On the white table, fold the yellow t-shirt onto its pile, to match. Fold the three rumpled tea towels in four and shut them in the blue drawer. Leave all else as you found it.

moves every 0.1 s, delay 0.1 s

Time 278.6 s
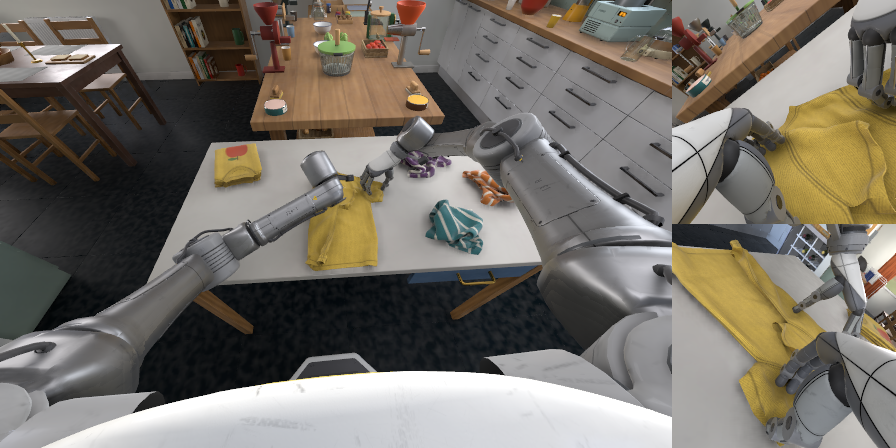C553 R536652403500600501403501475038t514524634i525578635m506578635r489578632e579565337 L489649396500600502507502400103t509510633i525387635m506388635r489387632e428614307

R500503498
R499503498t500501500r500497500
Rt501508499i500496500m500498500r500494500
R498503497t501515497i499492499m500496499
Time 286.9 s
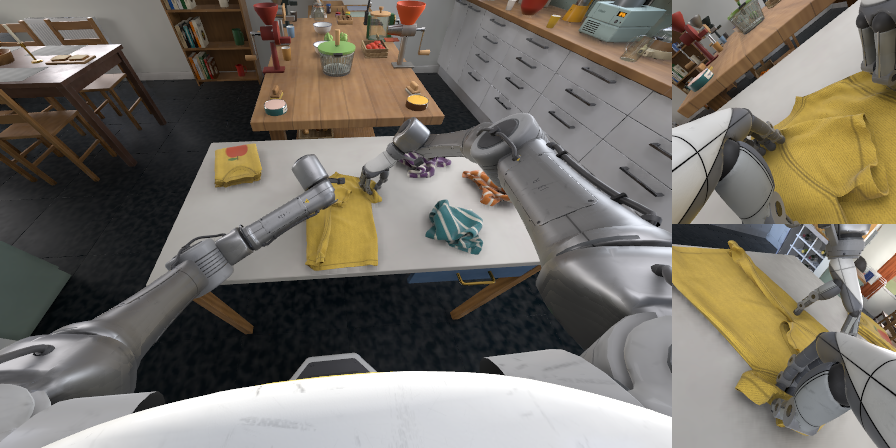C553 R533652402500600501403500476001t518545632i525561634m506563634r489561631e578565337 L482652395501600502507502400102t510506632i525387635m506387635r489387632e423616304

Rt500511496 L489500498t500500501
Rt500511496 L489500499
Rt500511496 L490500499
Rt500511496 L493500499
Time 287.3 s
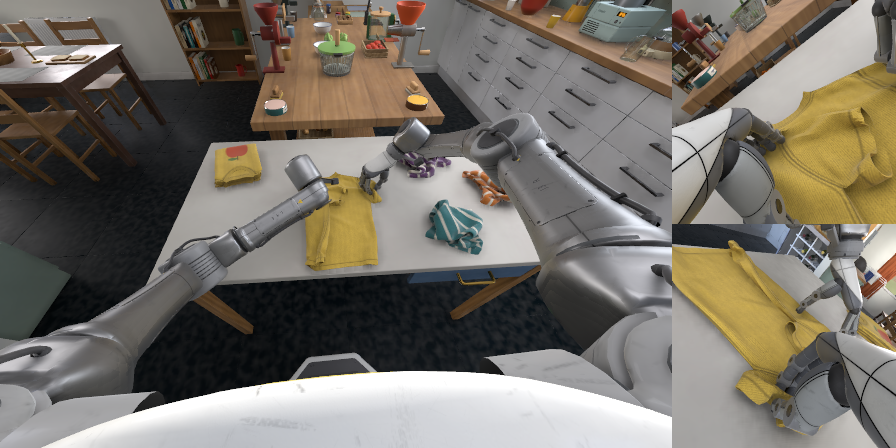C553 R533652402500600501403500476001t518545632i525562634m506563634r489561631e578565337 L478652395501600502507502400102t509506633i525387635m506388635r489387632e421616303

Rt500511496 Lm500500501
Rt500511496
Rt500511496
Rt500511496
Rt500511496 Lm500499500
Rt500511496 Lm500499499
Rt500511496
Rt500511496
Rt500511496
Rt500511496
Rt500511496
Rt500511496
Rt500511496
Rt500511496
Rt500511496
Rt500511496
Rt500511496
Rt500511496
Rt500511496
Rt500511496
Rt500511496
Rt500511496 Lm500500501
Rt500511496
Rt500511496
Rt500511496
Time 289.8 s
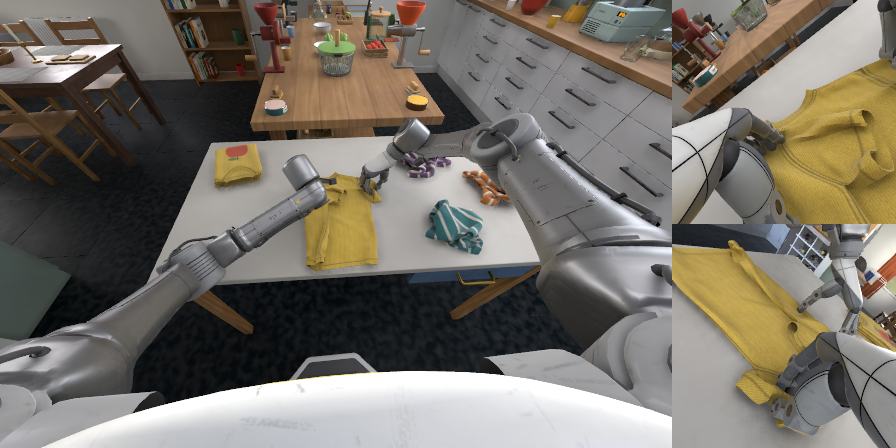C553 R533652402500600501403500476001t518545632i525562634m506563634r489561631e578565337 L477652395500600502507502400102t509506633i525387635m507387636r489387632e420617303

Rt500511496 L498500499
Rt500511496 L495501499500502500500
Rt500511496r499499500 L492501499500503500500m500500499
Rt500511496 L491501499500504500500
Rt500511496m500497499 L492501499500504500500
